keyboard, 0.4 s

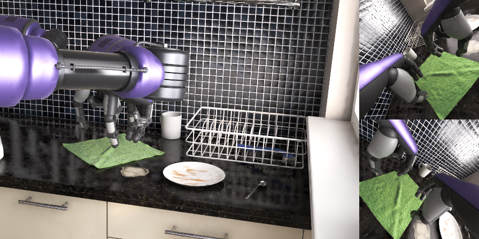R -173 535 1626, 0 100 -1, 58 1 81, 62, tips 26 38 217, 42 126 220, 11 126 219, -17 70 116, -37 69 104. L -293 535 1783, -1 100 0, -94 -1 -35, 62, tips 26 -38 217, 42 -126 219, 11 -126 219, -18 -70 116, -37 -68 104. Camera 614, 1 27 96, 100 -4 0

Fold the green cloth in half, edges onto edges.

R> d8 f32 w5 L> d6 f32 w3 q1
